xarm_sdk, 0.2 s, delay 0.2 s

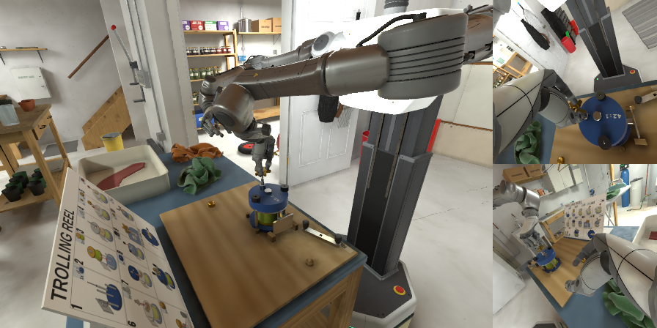R 537 -301 213, -41 71 -57, 87 50 0, 21, tips 14 25 134, 17 77 135, 7 47 80, -11 44 71. L 540 16 182, 0 0 -100, 87 50 0, 9, tips 16 -33 134, 16 -68 135, 7 -49 68, -11 -47 60. Base. Camera 852 558 498, -39 -82 -43, -89 44 -4
right.set_servo_cartesian([536.9, -301.0, 212.6, -179.8, -55.1, 119.8])
right.set_gripper_position(171)
right.move_thumb(14.3, 24.5, 134.2)
right.move_index(16.6, 76.6, 135.3)
right.move_middle(6.6, 46.6, 80.1)
right.move_ring(-10.8, 43.9, 71.3)
left.set_servo_cartesian([539.6, 16.2, 182.5, -179.8, -0.2, 119.7])
left.set_gripper_position(70)
left.move_thumb(15.7, -33.3, 134.4)
left.move_index(16.5, -67.5, 135.1)
left.move_middle(6.9, -48.6, 67.8)
left.move_ring(-10.8, -46.6, 59.8)
base.move(0.0, 0.0, 0.0)

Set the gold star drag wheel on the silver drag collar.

right.set_servo_cartesian([536.8, -300.8, 212.8, -179.8, -55.1, 119.8])
right.set_gripper_position(170)
right.move_thumb(14.4, 24.4, 134.2)
right.move_index(16.1, 76.8, 135.2)
right.move_middle(6.6, 46.8, 80.4)
right.move_ring(-10.8, 44.0, 71.0)
left.set_servo_cartesian([539.1, 17.1, 180.8, -180.4, 0.7, 119.7])
left.set_gripper_position(0)
left.move_thumb(14.7, -42.9, 131.9)
left.move_index(17.7, -59.6, 132.5)
left.move_middle(6.8, -48.6, 68.4)
left.move_ring(-10.8, -46.6, 59.7)
